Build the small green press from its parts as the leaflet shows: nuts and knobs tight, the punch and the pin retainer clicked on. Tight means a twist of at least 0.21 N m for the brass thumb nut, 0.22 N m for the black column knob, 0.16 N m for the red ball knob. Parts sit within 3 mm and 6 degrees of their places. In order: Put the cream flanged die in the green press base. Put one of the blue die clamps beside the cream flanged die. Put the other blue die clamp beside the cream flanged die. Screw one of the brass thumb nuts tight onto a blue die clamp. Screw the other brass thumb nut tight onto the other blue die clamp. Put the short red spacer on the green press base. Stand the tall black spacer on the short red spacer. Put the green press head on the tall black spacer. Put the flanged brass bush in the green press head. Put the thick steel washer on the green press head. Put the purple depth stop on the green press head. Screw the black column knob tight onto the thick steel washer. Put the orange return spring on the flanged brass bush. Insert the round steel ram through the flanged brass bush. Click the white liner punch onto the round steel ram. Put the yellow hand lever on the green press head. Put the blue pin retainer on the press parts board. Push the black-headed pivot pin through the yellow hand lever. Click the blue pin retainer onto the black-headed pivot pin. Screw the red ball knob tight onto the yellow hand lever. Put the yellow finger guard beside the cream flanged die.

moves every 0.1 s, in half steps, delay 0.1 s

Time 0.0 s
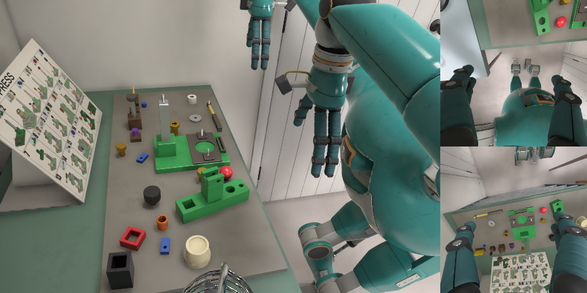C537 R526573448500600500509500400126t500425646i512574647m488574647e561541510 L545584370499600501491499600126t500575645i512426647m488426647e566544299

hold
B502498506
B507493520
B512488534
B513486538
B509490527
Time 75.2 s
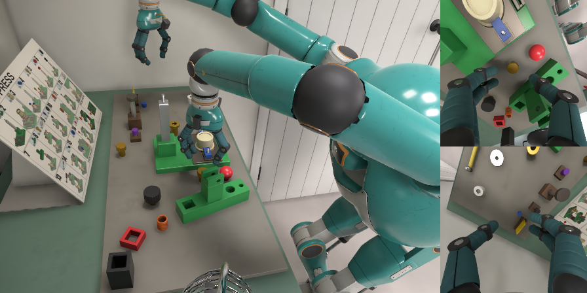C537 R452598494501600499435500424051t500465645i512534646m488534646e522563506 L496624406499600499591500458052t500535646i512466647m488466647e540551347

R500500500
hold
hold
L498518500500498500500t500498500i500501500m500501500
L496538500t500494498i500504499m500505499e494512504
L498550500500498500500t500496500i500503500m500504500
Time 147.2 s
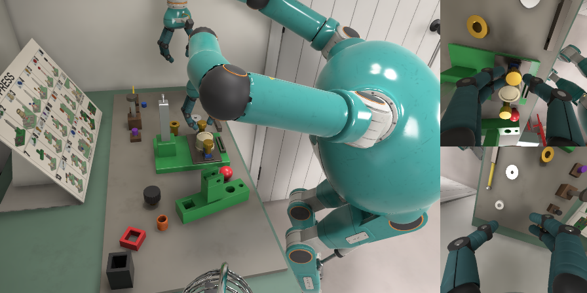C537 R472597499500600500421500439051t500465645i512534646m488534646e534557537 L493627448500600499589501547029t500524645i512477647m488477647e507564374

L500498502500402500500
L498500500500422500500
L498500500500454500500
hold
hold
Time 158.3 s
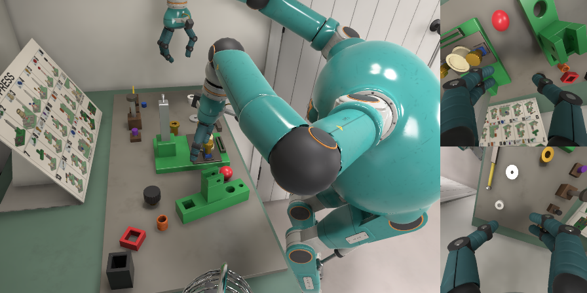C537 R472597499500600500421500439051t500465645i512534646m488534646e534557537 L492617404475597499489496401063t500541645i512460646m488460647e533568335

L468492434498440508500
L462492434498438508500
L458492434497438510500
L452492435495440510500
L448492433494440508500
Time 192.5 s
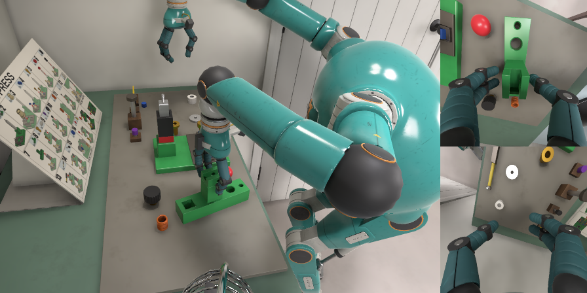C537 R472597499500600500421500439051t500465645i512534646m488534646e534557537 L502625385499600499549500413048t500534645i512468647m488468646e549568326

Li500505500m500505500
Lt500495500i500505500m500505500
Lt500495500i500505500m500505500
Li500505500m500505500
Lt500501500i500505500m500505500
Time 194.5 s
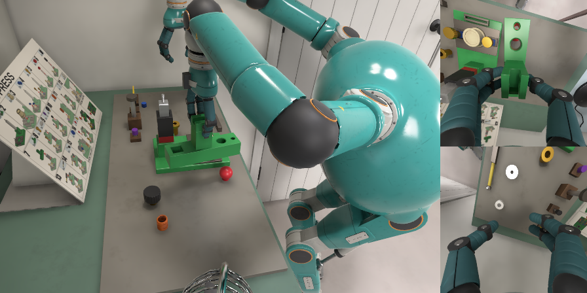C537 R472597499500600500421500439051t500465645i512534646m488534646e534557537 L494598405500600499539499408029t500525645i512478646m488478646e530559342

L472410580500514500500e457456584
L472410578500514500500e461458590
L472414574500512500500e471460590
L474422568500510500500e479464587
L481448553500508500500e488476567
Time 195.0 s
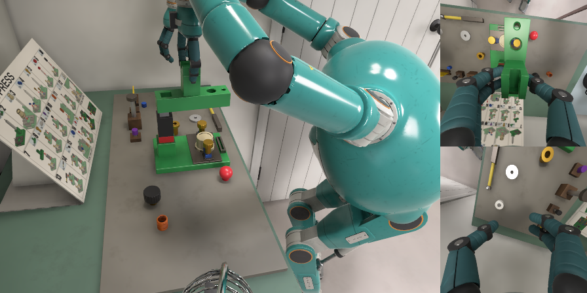C537 R472597499500600500421500439051t500465645i512534646m488534646e534557537 L486575426501600499528499404029t500525645i512478646m488478646e518548365

L490486533e494492532
L495512514500502502500e496504506
L498516504e498508494
L500508500e500506494
Le500502498
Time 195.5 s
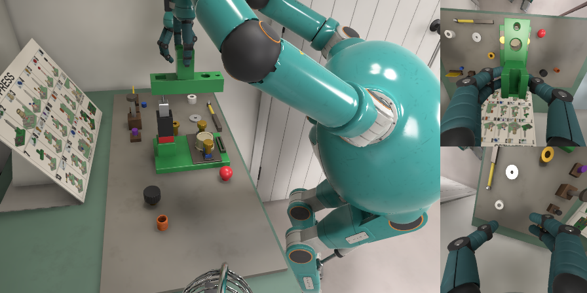C537 R472597499500600500421500439051t500465645i512534646m488534646e534557537 L483572434500600499524499403029t500525645i512478646m488478646e515546374

hold
L502494500
hold
hold
hold
L502496500502500498500
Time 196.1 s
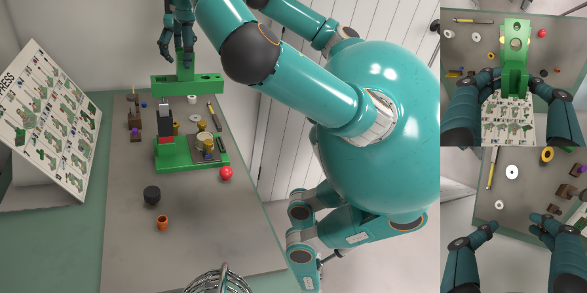C537 R472597499500600500421500439051t500465645i512534646m488534646e534557537 L483573434500600499524499403029t500525645i512478646m488478646e515546374

L502500500504498496500
L502504500502498494500
L502504500
L502504500
L502504500
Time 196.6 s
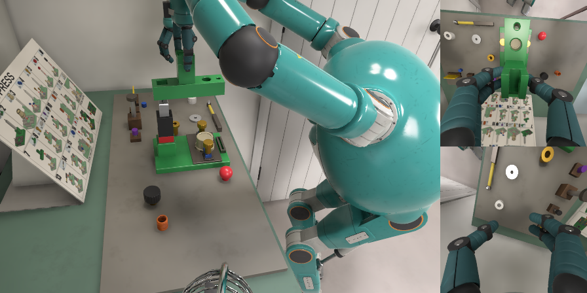C537 R472597499500600500421500439051t500465645i512534646m488534646e534557537 L484575434503600500524499403029t500525645i512478646m488478646e515548373

L500504500
L500504500
L502504500
L502504500
L502504500
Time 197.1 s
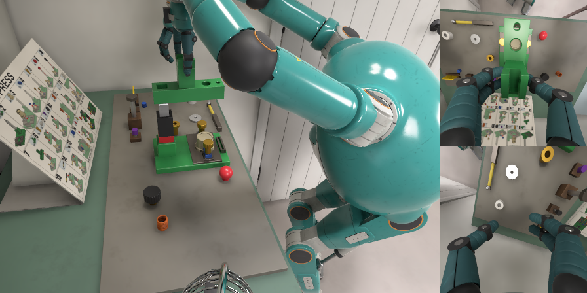C537 R472597499500600500421500439051t500465645i512534646m488534646e534557537 L484578434503600500524499403029t500525645i512478646m488478646e514549372

L502504500
L502504500
L500502500
L500500500
L500498500
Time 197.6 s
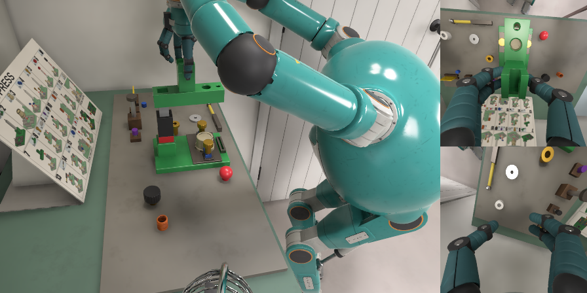C537 R472597499500600500421500439051t500465645i512534646m488534646e534557537 L484580434503600500524499403029t500525645i512478646m488478646e514550371

L502500500e504496498
L502502500e504498496
L502504500e502500496
L500504500e500502498
L500506500e500504496
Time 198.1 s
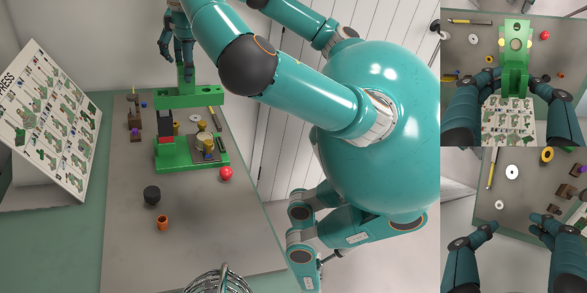C537 R472597499500600500421500439051t500465645i512534646m488534646e534557537 L484582434503600500524499403029t500525645i512478646m488478646e514550370

L502506500e500504496
L502504500e502502496
L502504500500500500500e502502496
L502504500e500502498
L500506500e500504496
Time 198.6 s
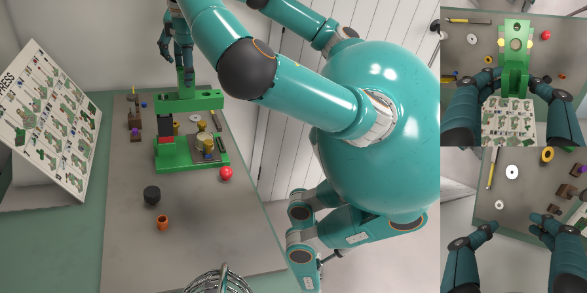C537 R472597499500600500421500439051t500465645i512534646m488534646e534557537 L484585433503600500524500403029t500525645i512478646m488478646e514551369

L500506500e500502498
L502504502
L502502500
L500500500
L500500500
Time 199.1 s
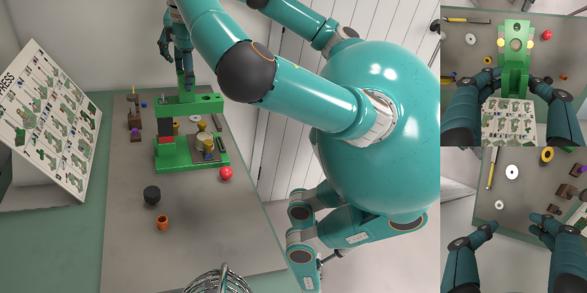C537 R472597499500600500421500439051t500465645i512534646m488534646e534557537 L484588434503600500524500403029t500525645i512478646m488478646e514552369

L502500500
hold
hold
R500486500 L500502500t500477491i500518493m500518494
R500470500 Lt500492498i500506498m500506498
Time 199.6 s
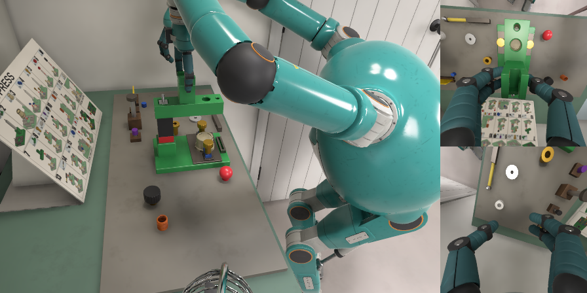C537 R472597499500600500421500439051t500465645i512534646m488534646e534557537 L484588434503600500524500403029t500525645i512478646m488478646e514552368

R500452500 Lt500501500i500499500m500499500
R500446500 Lt500502500i500498500m500498500
R500452498 Lt500503500i500497500m500497500
R500464500 L500498500t500503500i500496500m500496500
R500476500 L500484500t500504500i500495500m500495500
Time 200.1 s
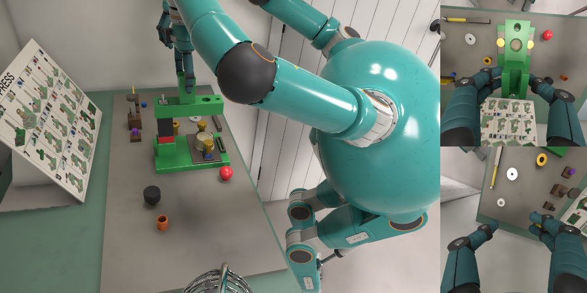C537 R472585499500600500421500439051t500465645i512534646m488534646e534553532 L484588433503600500524500403036t500528645i512475647m488475646e514552368

R500484500 L500462500t500502500
L500440500i500497500
L500426502
R500500500 L500432502
L500448500e509474520
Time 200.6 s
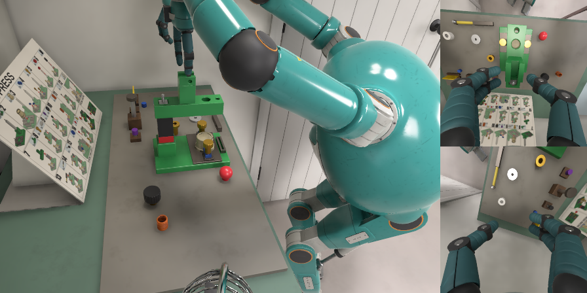C537 R472582499500600500421500439051t500465645i512534646m488534646e534551529 L484575434503600501524500403043t500531645i512471647m488471646e514549372

L500466498e509480512
L500480500e506486508
L500492500
L498498500
hold
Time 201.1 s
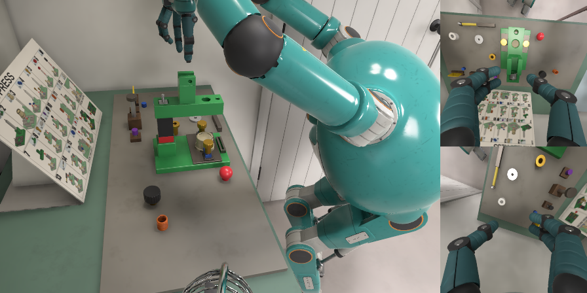C537 R472582499500600500421500439051t500465645i512534646m488534646e534551529 L484568434503600500525500403043t500531645i512470647m488471646e516544375

hold
hold
B500503505
B500509513
B500516522
B500522530
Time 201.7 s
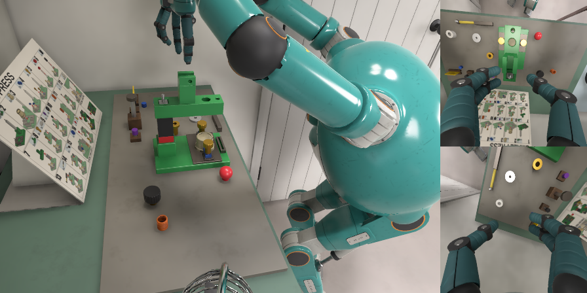C537 R470582494500600500422500437051t500465645i512534646m488534646e533551527 L484568429503600500527499404043t500531645i512470647m488471646e517544372

B499526538
B499530544
B499533548
B499535550
B499536551
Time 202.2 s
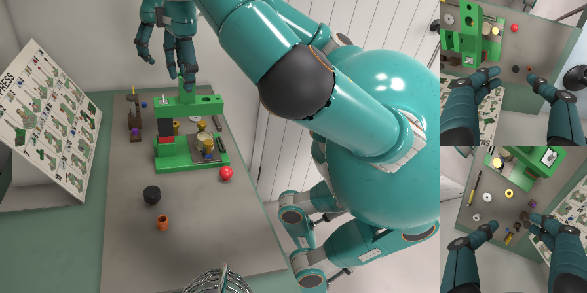C537 R463582455500600500433500426051t500465645i512534646m488534646e520551500 L486568393503600501541500409043t500531645i512470647m488471646e527544345

B499535550
B499532547
B499529542
B499524535
B499519528
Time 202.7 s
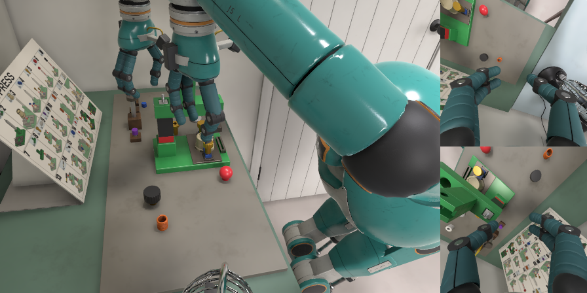C537 R462582411500600500447500415051t500465645i512534646m488534646e511551464 L496568354503600501557500418043t500531645i512470647m488471646e545544313

B500514520
B500508511
hold
hold
hold
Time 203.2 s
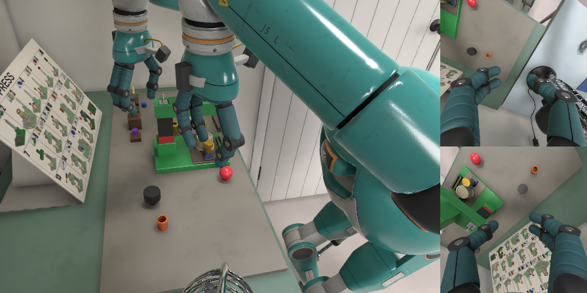C537 R463582399500600500451500413051t500465645i512534646m488534646e509551451 L500568343502600502561500421043t500531645i512470647m488471646e553544302

hold
hold
hold
hold
R501504518t500497500i500503500m500503500
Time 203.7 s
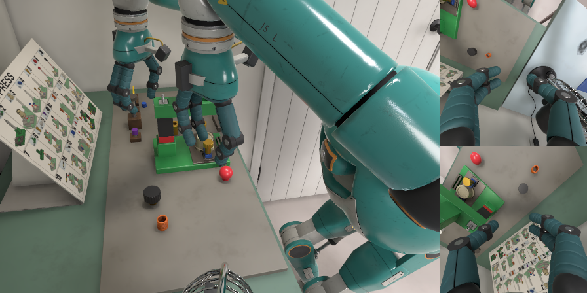C537 R463582399500600500451500413051t500465645i512534646m488534646e509551451 L500568343503600501561500420043t500531645i512470647m488471646e552544302

R502510538500502500500
R504516566500504500500
R505520588500504500500
R506522606500506500500i500501501e504510612
R506526614500506498500e514512613
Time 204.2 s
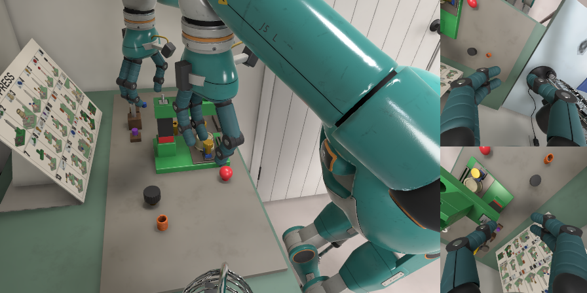C537 R464586415499600500449500414057t500463645i512536646m488536646e507553467 L500568343503600501561500420043t500531645i512470647m488471646e552544302

R508526616500506498500
R508530616500506498500
R512534612500508498500
R518546605500510498500
R527564589500512500500e543524588
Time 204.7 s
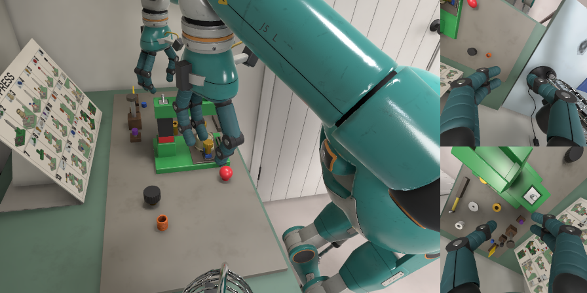C537 R466595445500600500443500418057t500463645i512537647m488536646e513558496 L500568343503600501561500420043t500531645i512470647m488471646e552544302

R532580568500514500500e542524576
R524590543500512498500e529526552
R513590521
R504576506
R500554500
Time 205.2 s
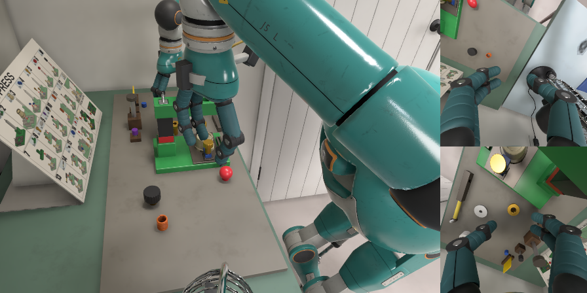C537 R472616458501600499436500423057t500463645i512537647m488536646e521565513 L500568343502600501561500420043t500531645i512470647m488471646e553544302

R500532500
R502520500
hold
hold
hold
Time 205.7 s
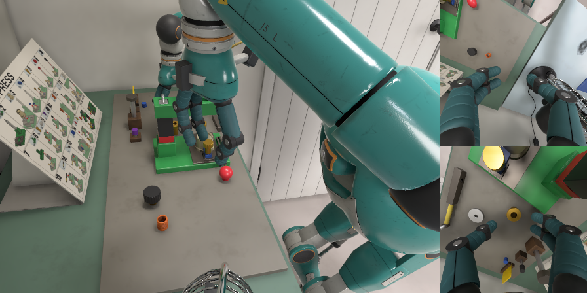C537 R472623458501600499436500423057t500463645i512537647m488536646e521568514 L500568343503600501561500420043t500531645i512470647m488471646e552544302

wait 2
R498520500t500501500i500499499m500499500
R498538502502502500500t500506500i500495499m500496500
R498550502t500503501i500497500m500497501
R500546500t500504500i500497500m500497500
R500536500t500511498i500491499m500491499
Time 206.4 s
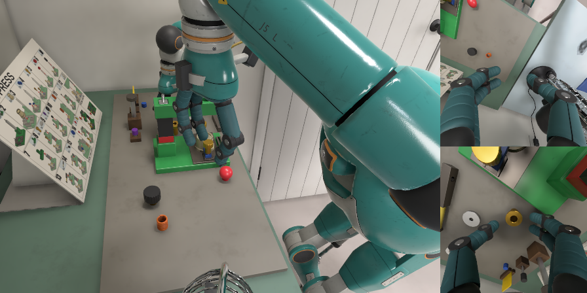C537 R472631458501600500435501424051t500466645i512534646m488534647e520571514 L500568343503600501561500420043t500531645i512470647m488471646e552544302

R500524500t500503500i500498500m500498500
Rt500498500
hold
Rm500502500
hold
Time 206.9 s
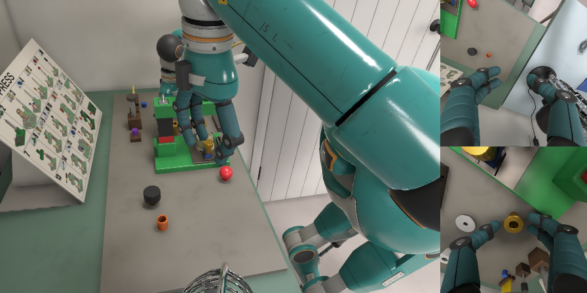C537 R472635458501600500436501424047t500467645i512531646m488531647e520573515 L500568343503600501561500420043t500531645i512470647m488471646e552544302

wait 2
Rt500504500i500496500m500495500
hold
Rt500504500i500496500
Rt500504500i500496500m500495500
Rt500504500i500496500m500495500
Rt500504500i500496500m500495500
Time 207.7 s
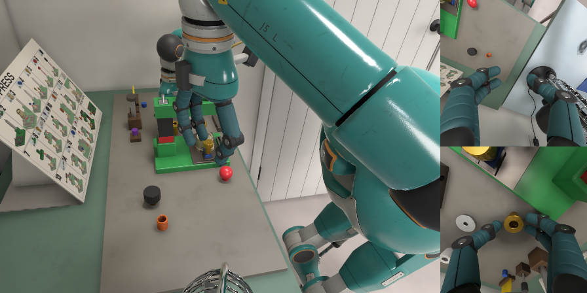C537 R472635458501600500435501424037t500472645i512527646m488526646e520572515 L500568343503600501561500420043t500531645i512470647m488471646e552544302

Rt500504500i500496500m500495500
Rt500504500i500496500m500495500
Rt500504500i500496500m500495500
Rt500499500i500496500m500501500
Ri500496500m500501500
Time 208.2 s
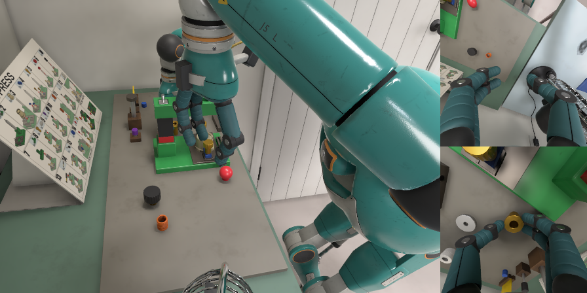C537 R472635458501600500435501424028t500476645i512521646m488521647e520572515 L500568343503600501561500420043t500531645i512470647m488471646e552544302

Rt500501500i500501500m500498499
Rt500509498i500496499m500493498
Rt500514496i500492497m500489497
R500492500t500511497m500491498
R500472500t500511496i500491497m500490497
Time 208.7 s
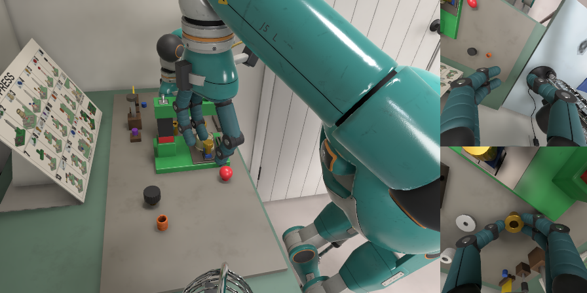C537 R472635458501600500435501424026t500477645i512520646m488520646e520572515 L500568343503600501561500420043t500531645i512470647m488471646e552544302

R500444500m500490497
R500414500t500512496i500491497m500489497e508470498
R500394500t500514495i500489497m500488496e506464492
R500382498t500516494i500488496m500487495e503460486
R504380496500496500500t500517494i500487496m500486495
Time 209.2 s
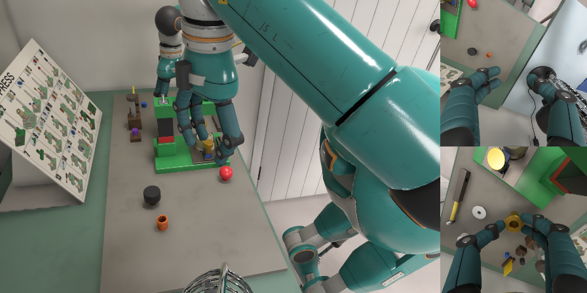C537 R472615459500600500436500424025t500477645i512519646m488519646e521567514 L500568343503600501561500420043t500531645i512470647m488471646e552544302

R510378491500490500500i500488496
R519384481500478500500t500510497i500492498m500491498
R532390466500464500500t500505499i500495499m500494499e496458468
R534416466500464500500t500493506i500504504m500504505e503458474
R519460481500480500500t500493506i500504504m500504504e503474486
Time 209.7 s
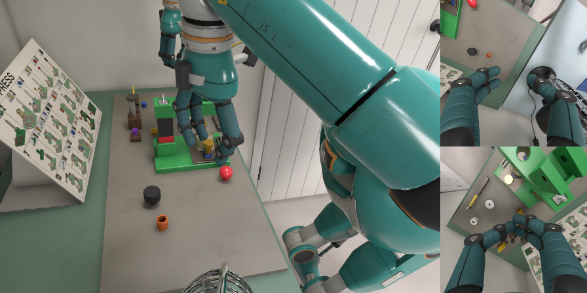C537 R477584453500600499452499412000t500495640i512506642m488505642e521557507 L500568343503600501561499420043t500531645i512470647m488471646e552544302

Rt500496505i500503504m500502504
R498502502t500501502i500498502m500497501
Rt500504500i500496500m500496500
Rt500505500i500495500m500496500
Rt500503499i500497499m500497499
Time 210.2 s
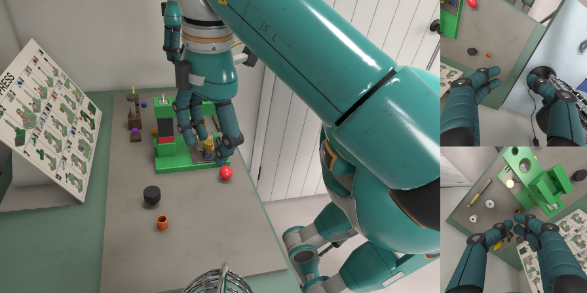C537 R478581452500600499457499410000t500491645i512508647m488506647e521553506 L500568343503600501561500420043t500531645i512470647m488471646e552544302

Rt500497500i500503500m500503500
R500500500t500483501i500517501m500517501
Rt500472501i500524501m500524501
Rt500473500i500525500m500528500
Ri500519499m500520499
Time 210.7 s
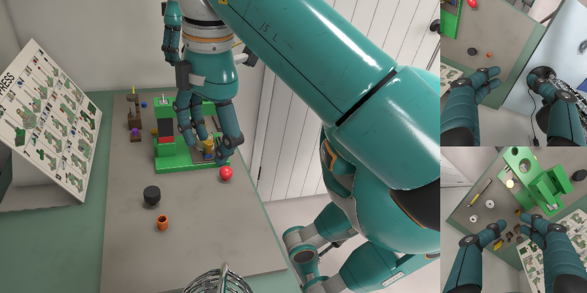C537 R479581452500600499456499410031t500474647i512522647m488521647e521553506 L500568343503600501561500420043t500531645i512470647m488471646e553544302

hold
hold
hold
hold
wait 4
R492512502500494500500t500506500i500494500m500494500
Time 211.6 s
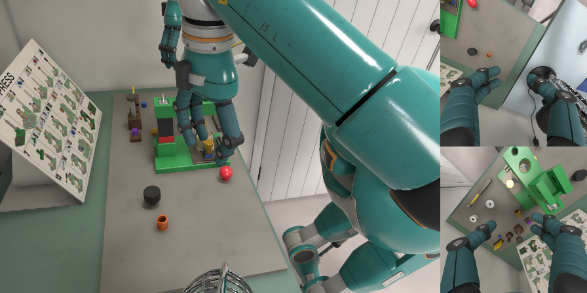C537 R479581452500600499456499410058t500462646i512537646m488537646e521553506 L500568343503600501561500420043t500531645i512470647m488471646e553544302

R480528505500488500500t500502500i500499500m500499500
R466550508500480502500t500506499i500496500m500496500
R456568508500472502500t500503500i500497500m500497500
R449582511502466502500t500505500i500495500m500495500
R445590511502464504500t500504500i500495500m500495500
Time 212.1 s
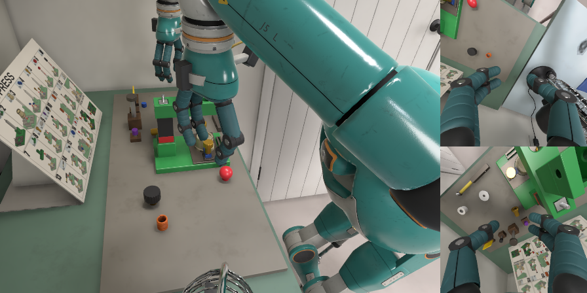C537 R471593454499600499473499404048t500467645i512533647m488533646e519558506 L500568343502600501561500420043t500531645i512470647m488471646e553544302

R449596511500466504500t500505500i500495500m500495500e486532501
R457598510500472502500t500502500i500499500m500499500e490530503
R474592505500484502500t500509498i500494499m500494499
R488582503500492502500t500501500i500498500m500498500
R498562500t500505499i500495499m500495499
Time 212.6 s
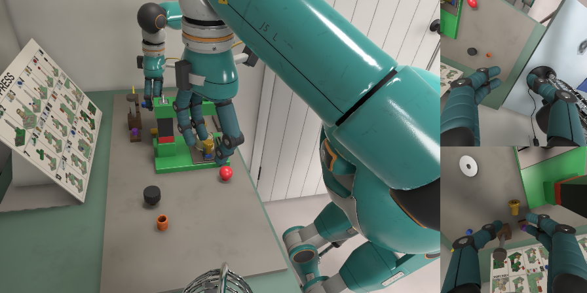C537 R460618456498600500496500400035t500475645i512527646m488527646e515567506 L500568343502600501561500420043t500531645i512470647m488471646e553544302

R500544500t500497501i500500501m500500501
R502528500
R500516500
R500508502
hold
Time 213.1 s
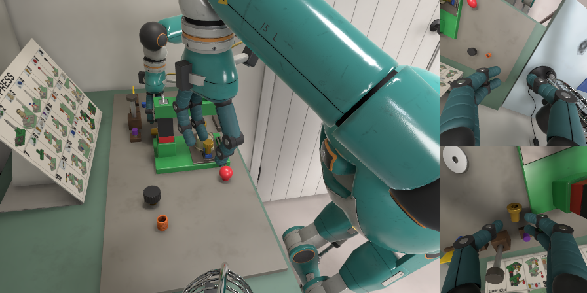C537 R460628456497600500497500400036t500473645i512526647m488526647e515571508 L500568343503600501561500420043t500531645i512470647m488471646e553544302

hold
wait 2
R500506498492502500500t500501500
R500512498484502501500
R502520500476502501500
R502526500474504501500
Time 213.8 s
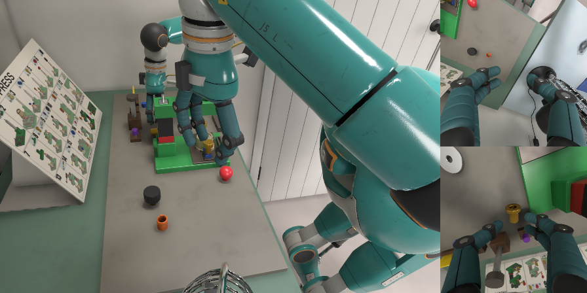C537 R460629456497600494496494400036t500473645i512526647m488526647e516572510 L500568343503600501561500420043t500531645i512470647m488471646e553544302

R500530500480504501500
R500530500488502501500
R500524498
R500516500
R500508500
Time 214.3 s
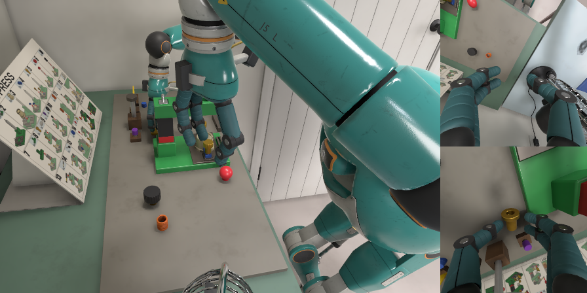C537 R460636455496598480494479402035t500474645i512526647m488526647e519576515 L500568343503600501561500420043t500531645i512470647m488471646e553544302

hold
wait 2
R502502500
R502506502500498500500
R500506502
R500506500
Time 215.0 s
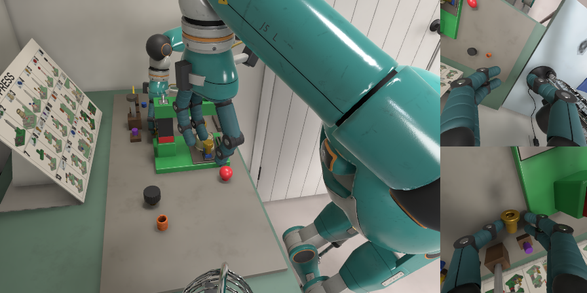C537 R460638455496598480494480402035t500474645i512526647m488526647e519577515 L500568343503600501561500420043t500531645i512470647m488471646e553544302

R500506500
R500506500
R500506500
R500506500
R500506500
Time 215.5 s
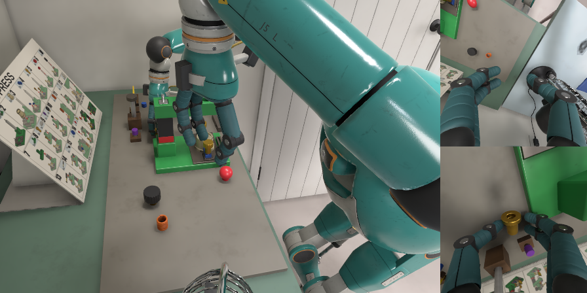C537 R460639455496598480495479402035t500474645i512526647m488526647e519577515 L500568343503600501561500420043t500531645i512470647m488471646e553544302

R500506500e500494498
hold
hold
hold
hold
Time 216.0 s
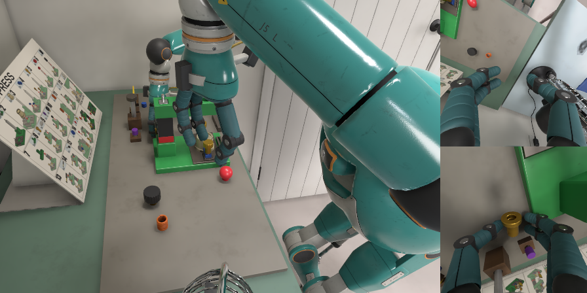C537 R460640455496598480495479402035t500474645i512526647m488526647e519577515 L500568343503600501561500420043t500531645i512470647m488471646e552544302

Rt500505500i500494499m500494499
hold
Rt500505500i500494500m500494500
Rt500502500i500495500m500495500
Rt500499500i500501500m500496500
Ri500501500m500495500
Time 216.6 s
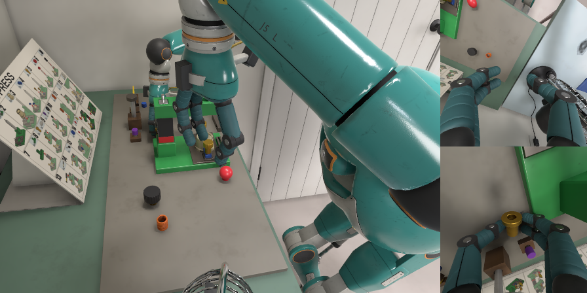C537 R460640455496598480495479402025t500478646i512521647m488519647e519577515 L500568343503600501561500420043t500531645i512470647m488471646e552544302

Rm500495500
Rm500495500
Rm500495500
Rt500503499i500497499m500498499
Rt500509497i500492497m500494497
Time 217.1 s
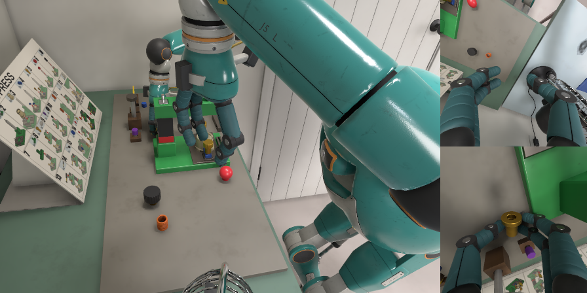C537 R460640455496598480495479402024t500477645i512522647m488513647e519577515 L500568343503600501561500420043t500531645i512470647m488471646e552544302

Rt500510497m500494497
Rt500508498i500494499m500495498
Rt500509497i500494498m500494498
Rt500511496i500492498m500493497
Rm500492497
Rt500512496i500491497
